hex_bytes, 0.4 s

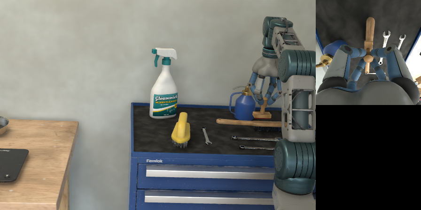R 412 541 1580, 0 100 0, -62 0 -78, 24, tips 0 -22 155, 22 0 155, 0 21 155, -21 0 155. Camera 666, 2 35 94, 100 -6 0

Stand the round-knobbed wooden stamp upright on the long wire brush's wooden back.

8098078517E7810801F16800800800800800800800800800800800800
